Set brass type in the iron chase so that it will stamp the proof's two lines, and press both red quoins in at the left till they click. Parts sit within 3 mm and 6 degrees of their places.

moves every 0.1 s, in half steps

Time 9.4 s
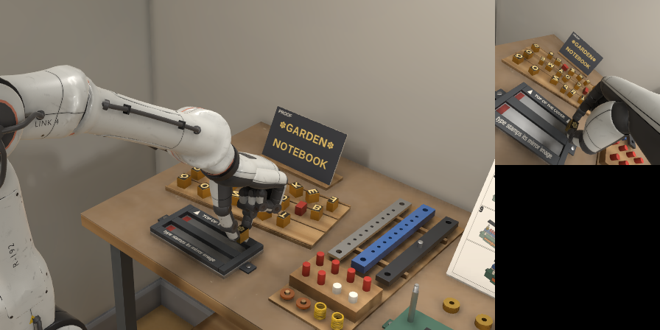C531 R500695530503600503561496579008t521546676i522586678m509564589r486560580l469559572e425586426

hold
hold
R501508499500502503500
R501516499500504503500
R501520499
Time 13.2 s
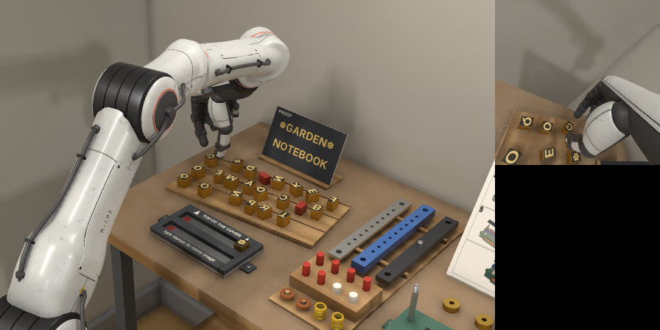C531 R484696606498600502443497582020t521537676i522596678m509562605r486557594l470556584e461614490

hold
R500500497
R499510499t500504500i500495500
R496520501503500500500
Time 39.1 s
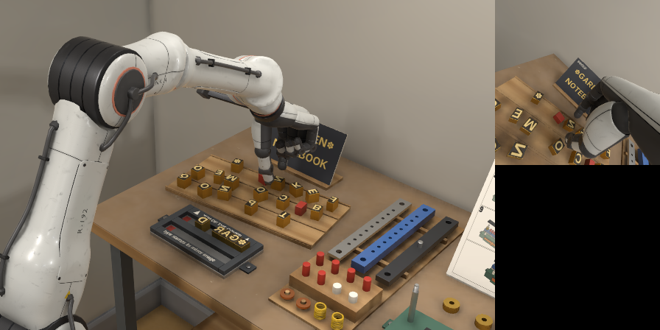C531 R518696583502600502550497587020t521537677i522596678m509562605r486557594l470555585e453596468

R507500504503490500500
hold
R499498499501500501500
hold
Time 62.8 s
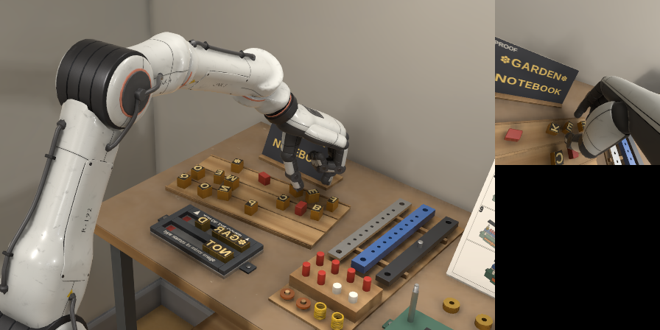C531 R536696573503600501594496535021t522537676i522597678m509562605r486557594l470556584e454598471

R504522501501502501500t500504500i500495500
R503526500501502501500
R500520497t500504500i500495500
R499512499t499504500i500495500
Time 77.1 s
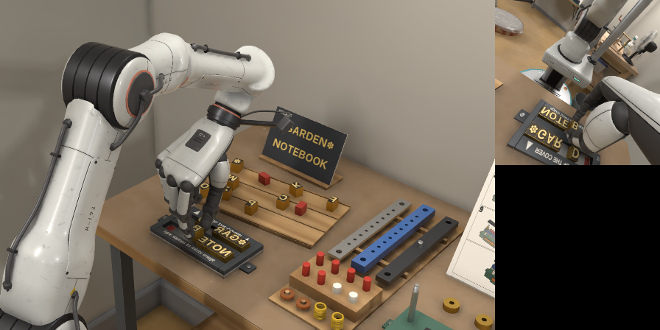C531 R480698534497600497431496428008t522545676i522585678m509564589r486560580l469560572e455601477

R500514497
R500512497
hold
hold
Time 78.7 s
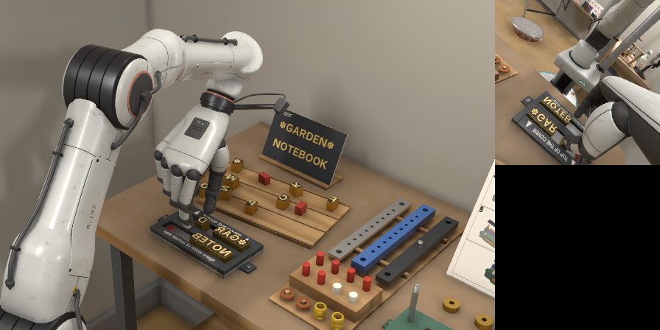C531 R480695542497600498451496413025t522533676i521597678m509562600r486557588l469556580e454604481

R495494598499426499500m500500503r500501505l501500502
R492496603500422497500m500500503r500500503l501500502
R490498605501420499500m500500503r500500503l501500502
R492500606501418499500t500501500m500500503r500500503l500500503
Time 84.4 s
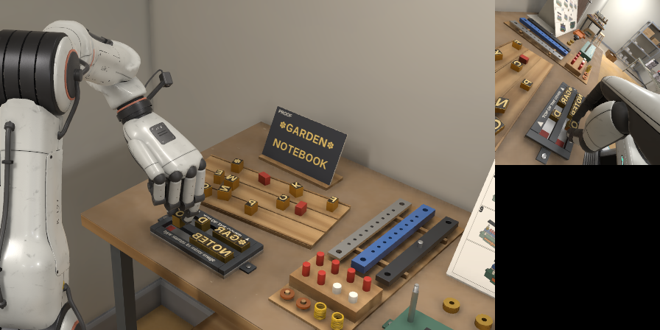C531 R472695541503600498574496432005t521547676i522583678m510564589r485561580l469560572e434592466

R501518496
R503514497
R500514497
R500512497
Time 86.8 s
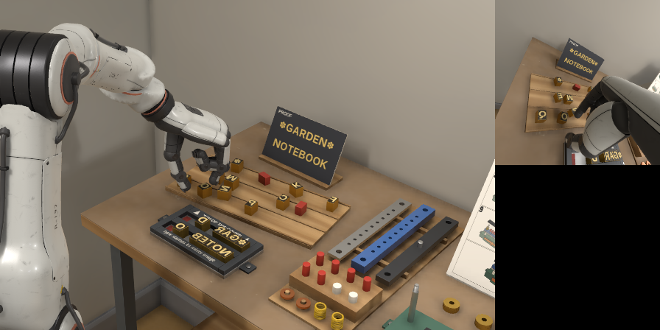C531 R480695571503600499589498545021t521537677i521597678m509562604r486558592l469556584e435590459

R514504545506444500500l501499501
R511502526506468500500
hold
hold
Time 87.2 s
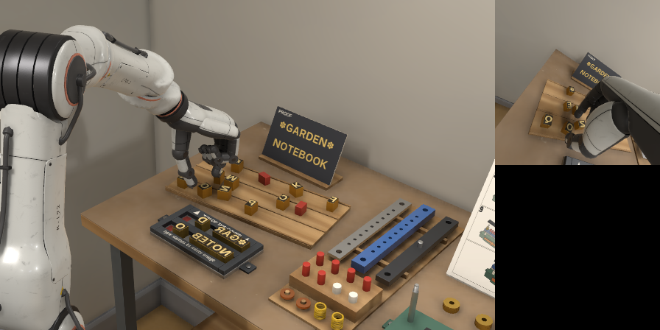C531 R481696576503600501579497561021t521537677i521597678m509562605r486557593l470555585e437590459

hold
hold
R501510499t500505500i500493500
R503522500501500501500
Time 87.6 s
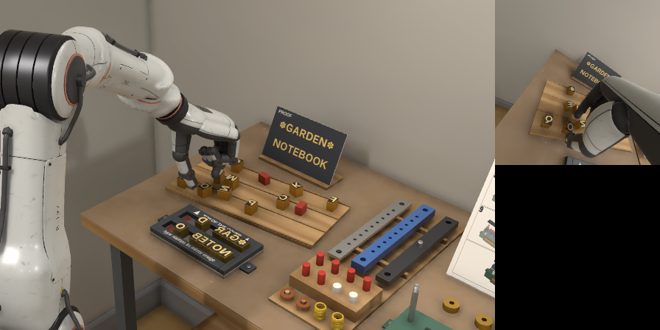C531 R482698576503600502579497561017t521539677i521594679m509562605r486557593l470555585e437590459

R501526499t500505500i500493500
R501520499t500504500i501493499
R500512497503500500500t500504500i501493500
R500504497t500504500i501494500
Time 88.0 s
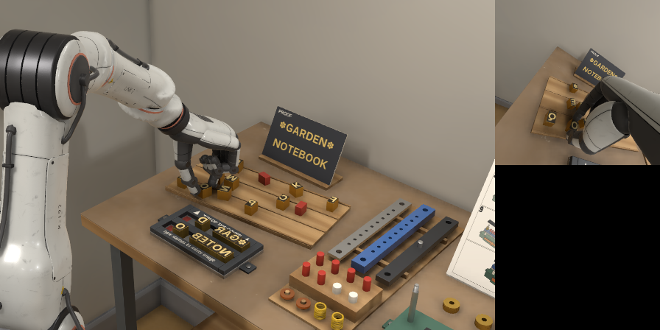C531 R482702577502600503579496561009t521544677i522586679m509562605r486557593l470555585e437591461

Rt500501500i500499500
Rt501505499i501495498m500500499r500500499l500501499
Rt501510497i501490496m500500495r500500496l501500496
Rt501512496i502488495l501501496
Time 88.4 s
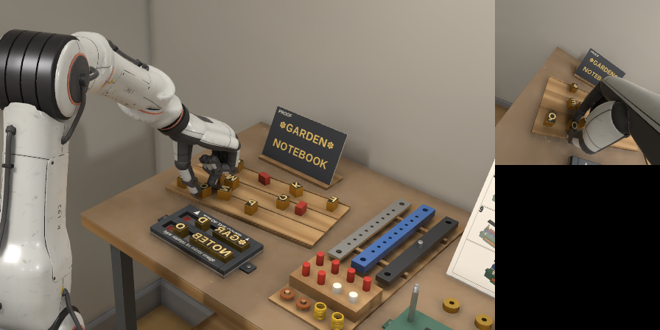C531 R482702577502600503579496561008t521544677i522585678m509562603r486557592l470556583e437591461

R500496497m500500495r500500496l501501496
R500488497t501514497i502488497m500500496r500500496l501501496
R501466499m500500496r500501496
R499446493t501513497m500500496r500501496l500501497
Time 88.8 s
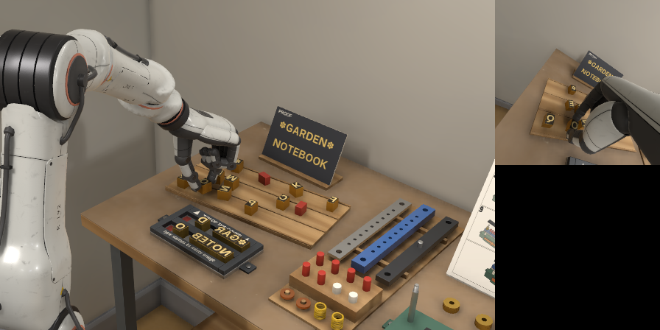C531 R482699577502600504579496561007t521545677i522585678m509562597r486557587l470557578e437590459

R482452462499494499500m500500496r500501496l500501497
R464474426496488499500i502487496m500500496r500501496l500501497
R452492396497484500500m500500496r500501496l500501497
R448500383500482500500m500500496l500501497
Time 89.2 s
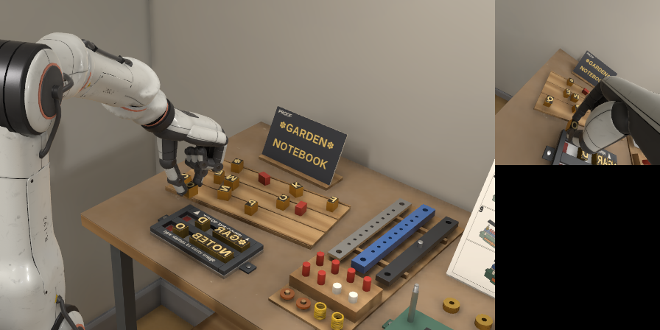C531 R474693560503600503573496568007t521545677i523585678m510562592r486559581l469558574e433586443

R450508392500484500500m500501497r499502498l500501498
R463514419499488501500
R481512455
R495504486497498503500m500501499r500502499
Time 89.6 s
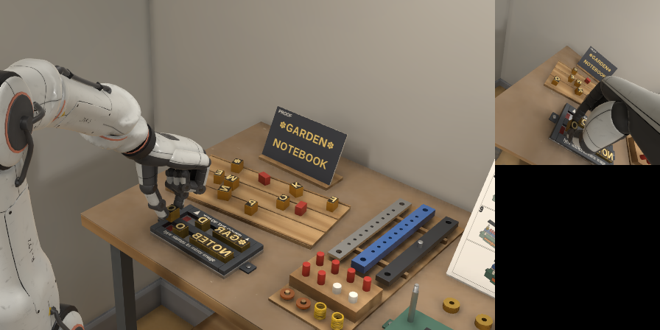C531 R467694545503600504568495573008t521545677i523585678m510563590r485560580l469559573e429586424

hold
hold
hold
hold
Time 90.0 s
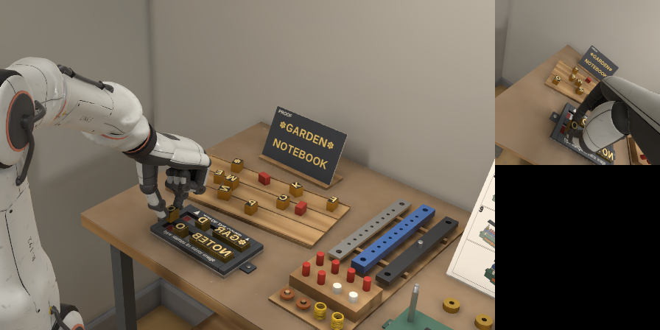C531 R467695546502600503568496573008t521545677i523585678m510564589r486561580l469559572e429586425

hold
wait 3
R500508500500504503500
R501516499500506503500
R501518499501504501500
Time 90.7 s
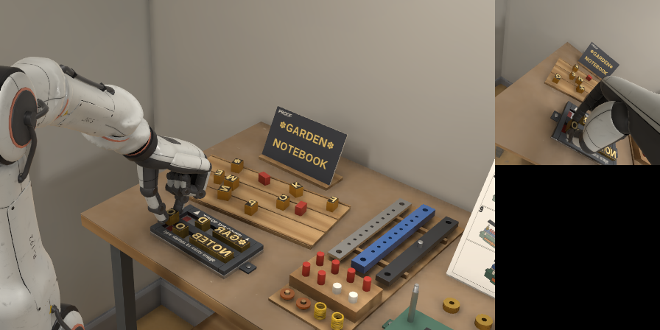C531 R467697546501600503570497572008t521545677i523585678m510564589r486561580l469559572e429586426

R500516497
R500514497
R503510497
R509504492
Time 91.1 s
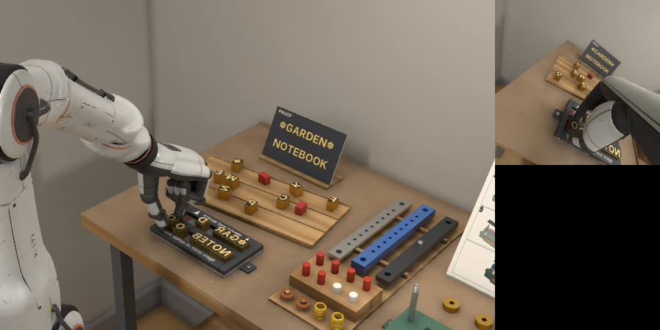C531 R468700545501600503570497571008t521545677i523585678m510564589r486561580l469559572e430586428

R516502485
R520500480
R519500482
R516498485
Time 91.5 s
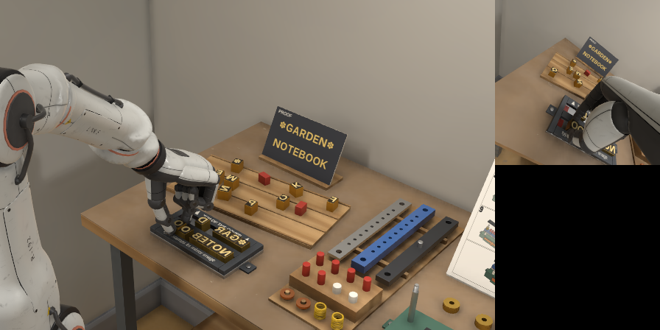C531 R471701542501600503570497571008t521545677i523585678m510564589r486561580l469559572e429586426

R513498487
hold
hold
Rt502512497
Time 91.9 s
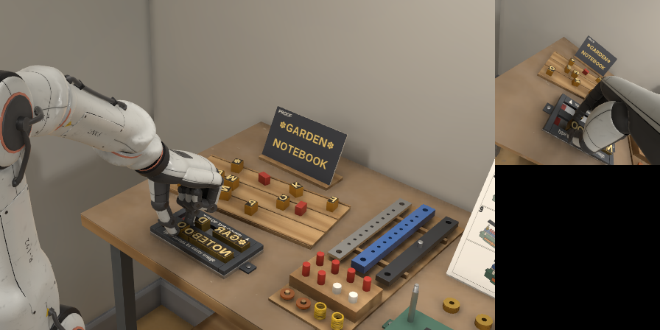C531 R473701541501600503570497571008t521545677i523585678m510564589r486561580l469559572e428586425

hold
R500500497t502509498i501490497
R501502496t500503499i500497499
R504504496t499500500i500501500
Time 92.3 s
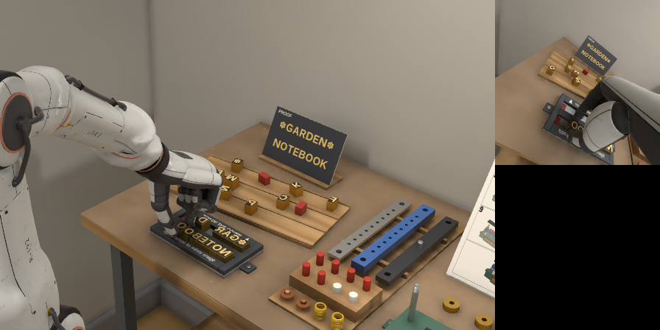C531 R473701541501600504570497571009t522545677i522586679m510564589r486561580l469559572e428586425

R504504496t499499500i500501500
Rt499498500i500502500
R501502496t499497500i500502500
R501496496t499493500i499507500m500499502r500499502l500499502
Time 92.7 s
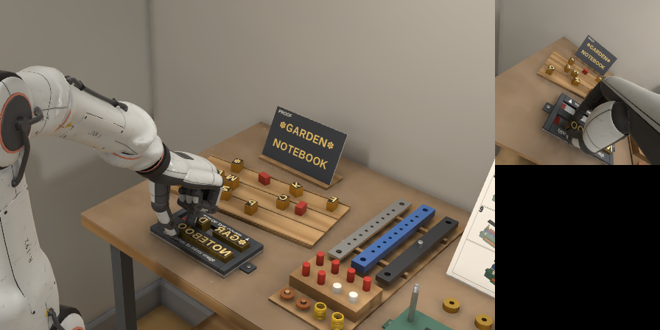C531 R473701540501600503570497571011t522543677i522587678m510564589r486561580l469559572e428586425

R500480497t499490500i499511500m499501505r500500505l500499504
R504466501500504500500t500494500i499512499m500499506r500497508l500498504
R527470519500524500500t500499500i499509499m499498511r500499504l501498508
R553482537500546500500i499500500m500499507r500496506
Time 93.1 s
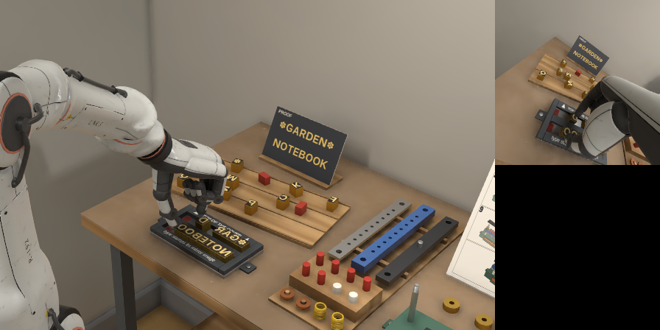C531 R477695543501600503578497562024t521536677i521600677m509562599r486559587l469556580e428586425

R573492552499562499500m500501505r500498506l500501504
R586492559500570497500i500496501m500500503r500498505l501500502
R587494560499574496500i500497500m500500503r500500503l501500502
R586496559497572497500r500500502l501498503
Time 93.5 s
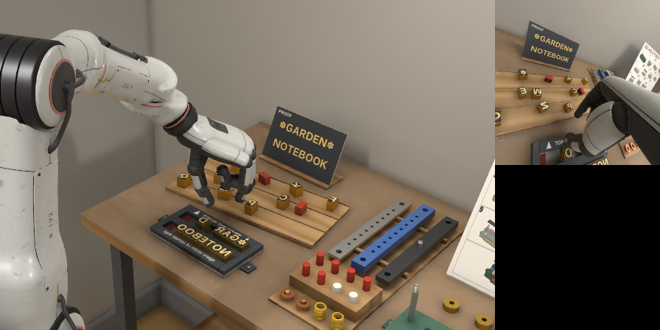C531 R494694555502600501599498515021t521537677i521597678m509562603r486557593l470556583e435587449

R581500558497570497500m500500503l500499501
R579500555500566497500l500499501
R574502550500562497500
R569502545500556497500
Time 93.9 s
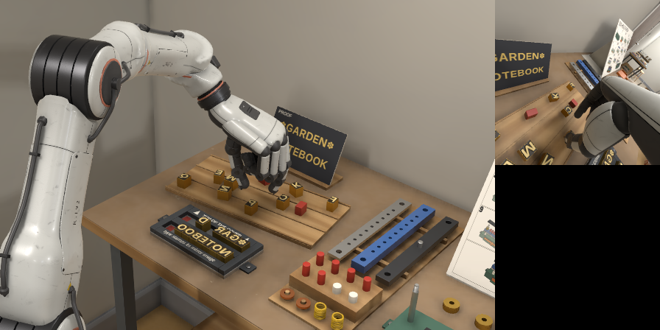C531 R511694567503600499594497467021t521537677i521596678m509562605r486557594l469555585e445598476

R562506540499550499500
R556504537499546499500
R552504533500542497500
R544506527500536497500
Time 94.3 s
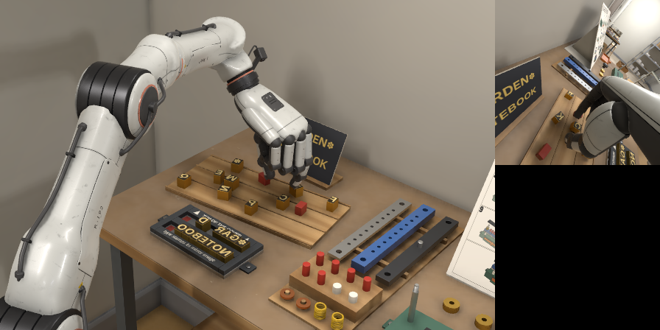C531 R522695575503600498578496438021t521537677i521596678m509562605r486557594l469555585e454616495

R538504524500532500500
R534504520500526500500
R525504514500518500500
R514502506501510499500
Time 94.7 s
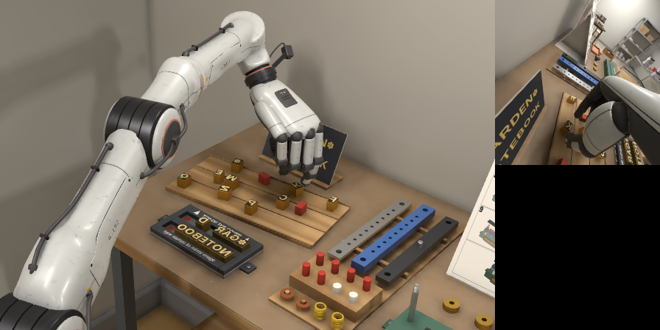C531 R528696579502600497566496425021t521537677i521596678m509562605r486557594l469555585e461635506

hold
R500498497
hold
hold
hold
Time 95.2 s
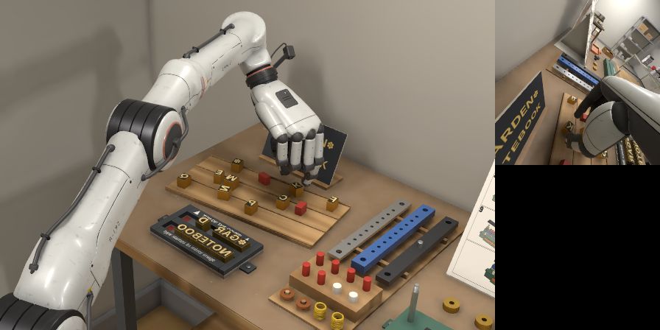C531 R528696579503600497566496425021t521537677i521596678m509562605r486557594l469555585e461636507

R501510496t500504500i500495500
R503522494501498501500t500505500i500494500
R503526494t500505500i500494500
R501518496501500499500t500505500i501494500
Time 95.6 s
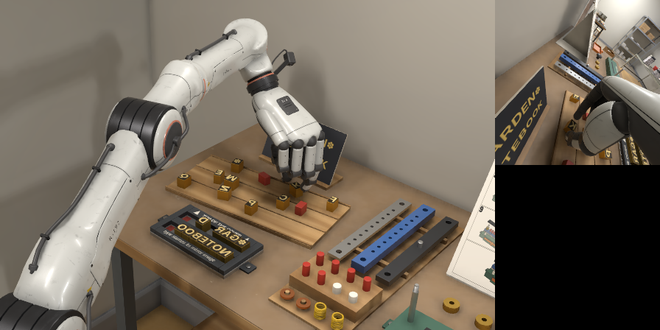C531 R529700579502600498567497425014t521541677i521591678m509562605r486557594l469555585e462635506

R499510499t500504500i501494500
R499502499t500504500i501494500
R500500497t500505500i500499500
Rt500503499i500495498
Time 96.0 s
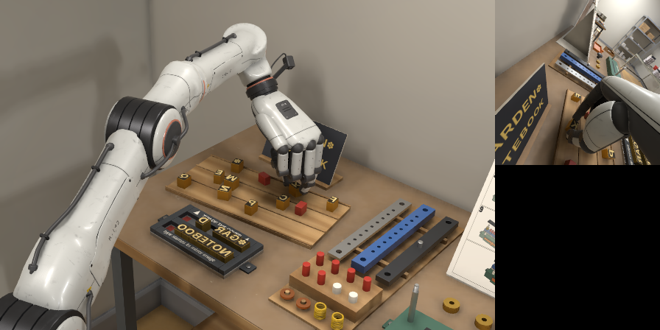C531 R529702579503600498566496425009t522545677i522587679m509562605r486557594l469555585e461635506

Rt500507498i501490497m500500497r500501497l501501497
Rt501511496i502486495m500499495r500500496l501501496
R500496497t501512496r500500496
R500490497t501513496i502487496m500500495r500500496l501501496
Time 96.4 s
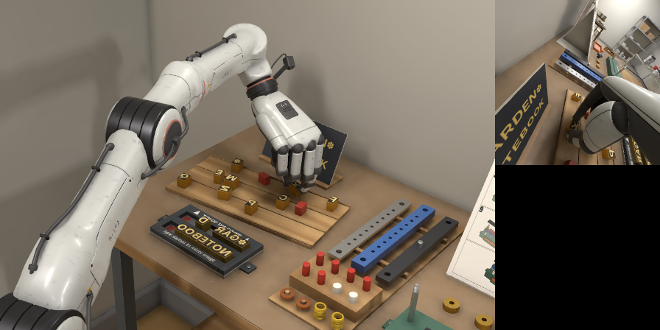C531 R529702579503600498566496425007t521545677i522585678m509562602r486557591l470556582e461635506

R500466497m500500495r500500496
R497446497500498500500r500500496l501501497
R487456490499488501500i502488497m500500496r500501496l500501497
R473482481499478501500m500500496r500501496l500501497
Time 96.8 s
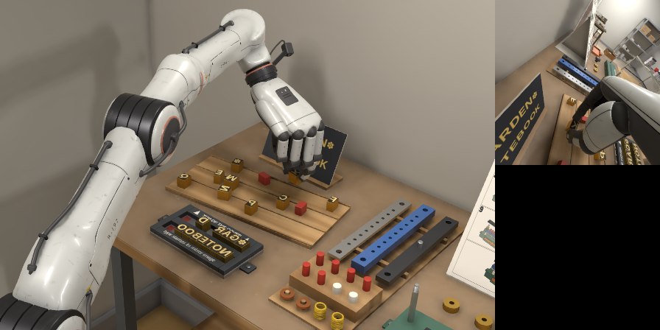C531 R528694579503600497569496428007t521545676i522585678m510562596r486557585l470557577e460631504

R462494476500470500500
R456492473500464500500t502513497m500500496r499501497l500501497
R454492473500462500500
R449494468500458500500m500501497r499502498l500501498
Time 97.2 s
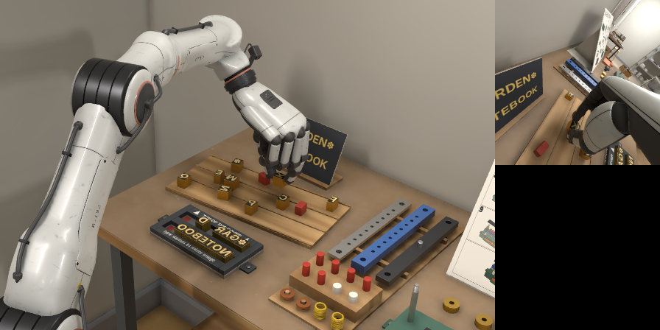C531 R520693574503600498583496445007t521545676i522585678m510562592r486558582l469559574e452612492

R442494464500452500500
R435492460501448501500
R428494455501442501500m499501499r500502498l500500499
R421496451500436500500
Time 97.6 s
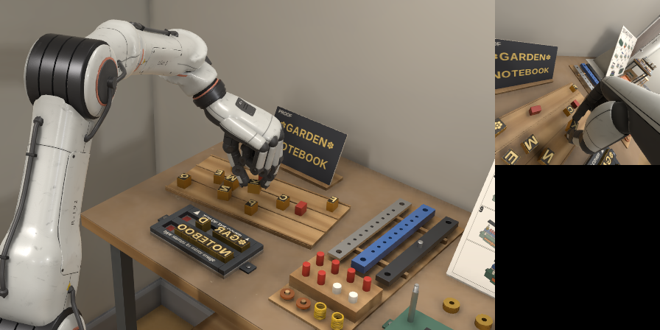C531 R505693566504600500599496485008t521545676i522585678m510563590r486560580l469559573e442596472

R416500448500430500500
R410502445500426503500
R406504441500420503500
R402504439500416503500
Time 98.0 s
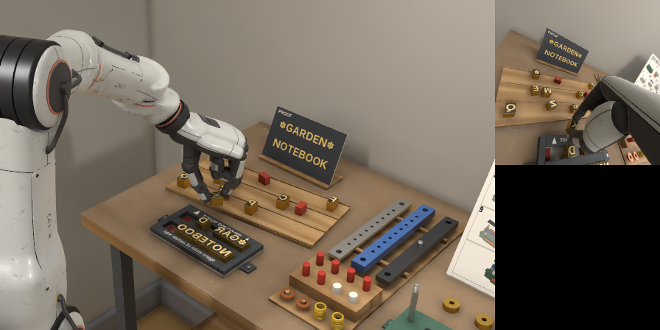C531 R488693556504600501594496533008t521545676i523585678m509564589r486561579l469559572e433587444

R406506441500420503500
R428506455500438503500
R455504471500460503500
R479502487500480503500t503513496
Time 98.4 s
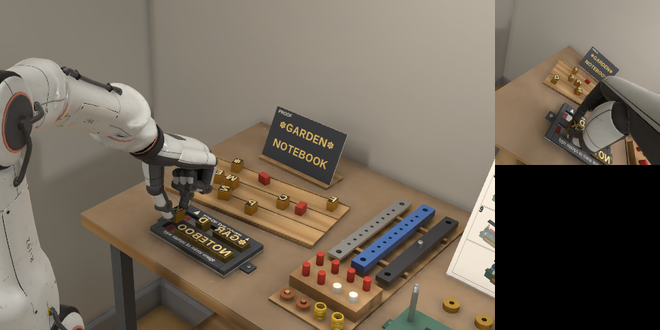C531 R469695545504600503563495578008t521545676i523585678m509564589r486561579l469559572e428586423

hold
hold
hold
R501498499
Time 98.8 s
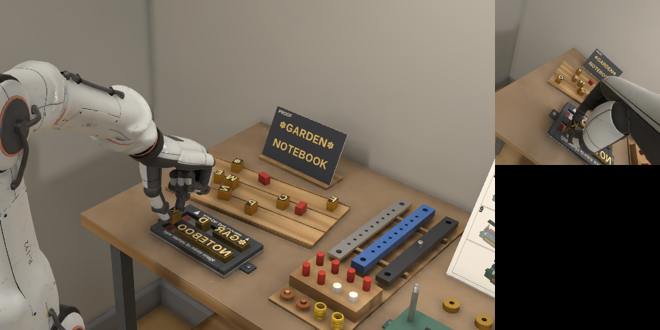C531 R469695544503600503560496580008t522545676i523585678m509564589r486561579l469559572e428586423

hold
hold
R501506499503502500500
R501514496504502499500
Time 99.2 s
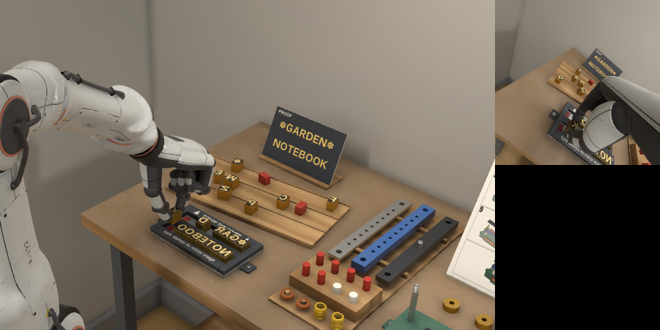C531 R469695544502600503561496579008t522545676i523585678m509564589r486561579l469559572e428586423

R500518497
R500518497
R500516500
R501512499
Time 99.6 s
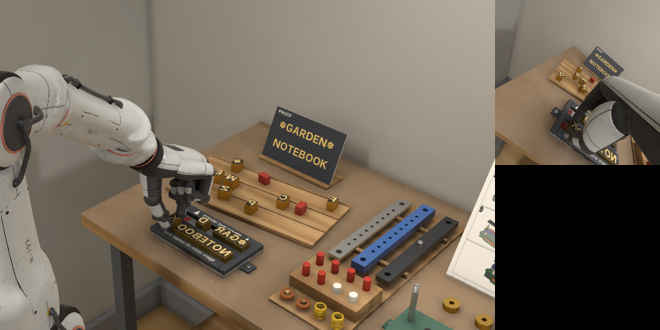C531 R469699544503600505561495579008t522545676i523585678m509564589r486561579l469559572e429586425

R500506497
hold
hold
R504504496t502510498i501491497
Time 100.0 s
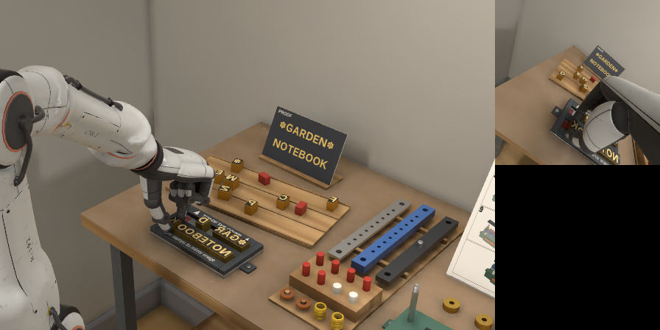C531 R469700544503600505561494579008t522545676i522585678m509564589r486561579l469559572e429586425

R507506493t500503499i500497499
R506504494t500499500i500501500
Ri500501500
R501500496t499498500i500501500
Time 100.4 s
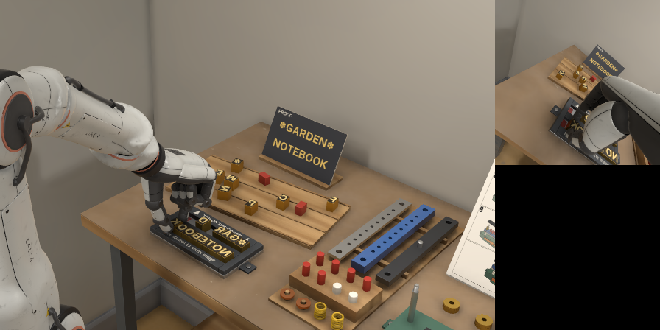C531 R469701544503600505561495579009t523545676i522588679m509564589r486561579l469559572e429586425

R501494496t499497500i500501500
R500480497t499493500i499506499m500499502r500499502l500499502
R503464503500498500500t499492500i499509499m500501505
R514468528499494501500t500495501i499507500m500500507r500497509l501497507
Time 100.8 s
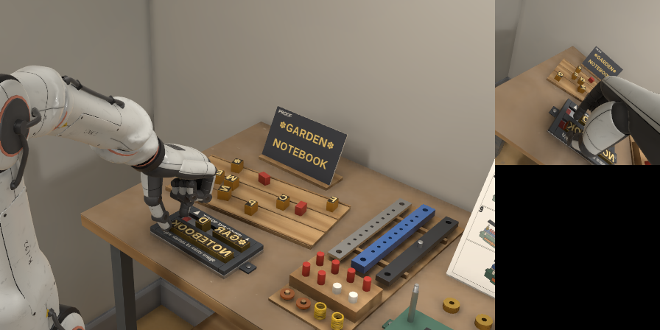C531 R470697543503600505561495579018t521539676i522593678m509564591r486560581l468559573e428586423

R526482558497490503500m500496508r500498506l501499504
R534492581497486503500m500498509l501498508
R540492592500484500500i500499500r500498505l501499506
R543494595501482499500m500502505
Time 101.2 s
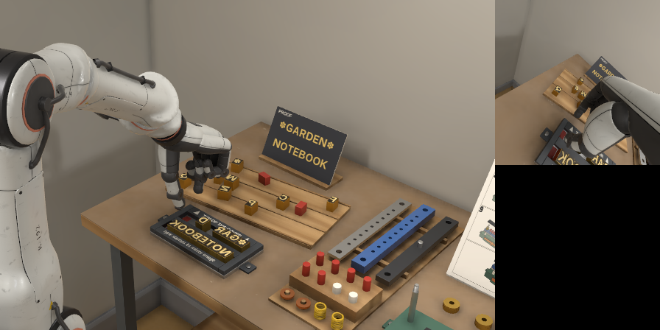C531 R476694560501600502553497585021t522537677i521597679m509561601r486557588l469556582e433586439

R543498598501482499500m500500503r500499504
R543502598503482500500m500500503r500500503l501500501
R543504595504482499500r500501502
R539506580504486499500r500501502
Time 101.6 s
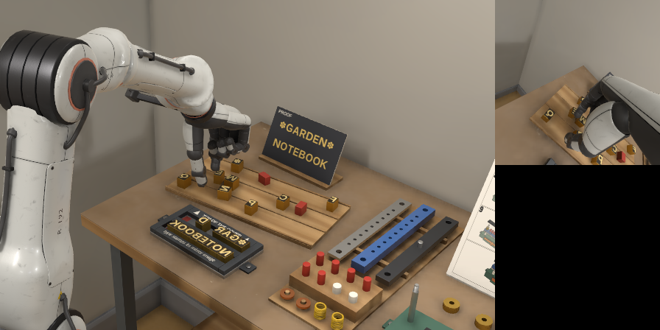C531 R485695581501600501540498591021t522537677i522597679m509562605r486556593l470556584e441590459

R528506563504490499500
R515504533504494499500
R506498509
hold
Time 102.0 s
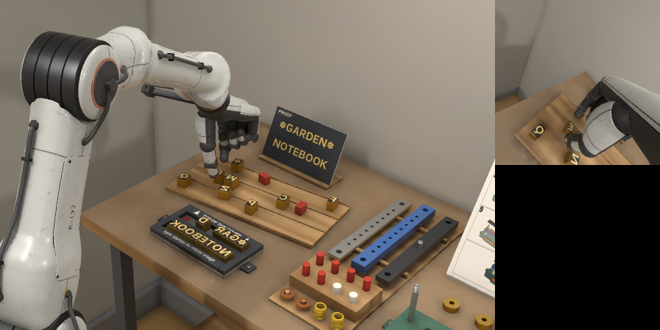C531 R489696590501600502535498593021t522537677i522597679m509562605r486557594l470556584e445594466

hold
hold
R500510500501500501500t500506500i500493500
R501520501
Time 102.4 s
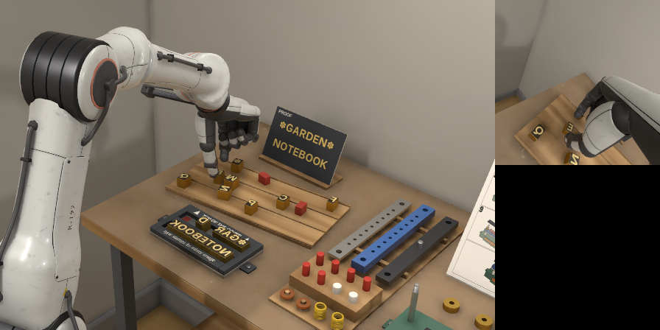C531 R489697590501600503536497593019t522538677i522596679m509562605r486557594l470556584e445594467

R501526501501500501500t500506500i500493500
R501520499t500505500i501493500
R499512496t500505500i501493500
Rt500506499i501493499
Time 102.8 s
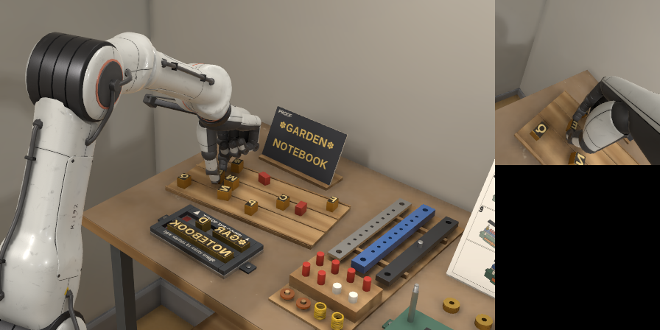C531 R489702590500600504536496593009t522544677i522587679m509562605r486557594l470556584e446595468

R499500499t500503499
R500500497t501508497i501491497m500500497r500501497l500500498
Rt501512496i502487496m500499495r500500496l501500496
Rt501514496i502487496r500500496
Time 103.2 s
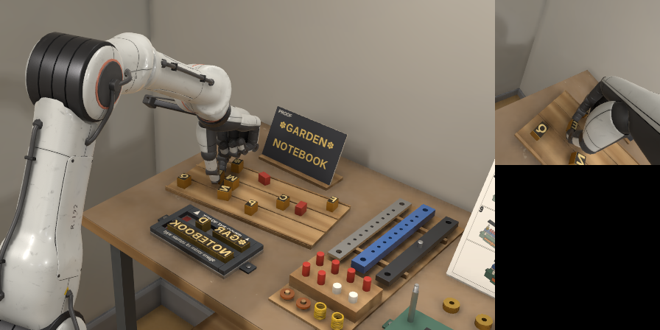C531 R489702590500600504536496593007t522545677i523585678m509562603r486557591l470556582e446595468

R500496497m500500495r500500496l501501496
R500490497m500500495r500500496l501501496
R500466497r500500496
R499444493m500500496r499501496l500501497
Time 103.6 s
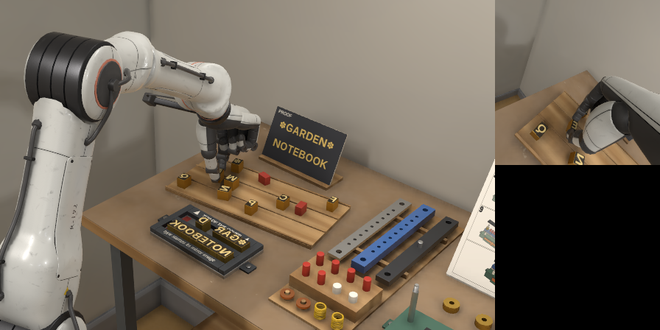C531 R489699590500600504536496593007t521545676i523585678m509562597r486557586l471557578e445594467

R490454467499508499500m500500496r499501496l500501497
R481476438499518499500
R471490411499524499500m500500496r500501497l500501497
R470494398499528499500
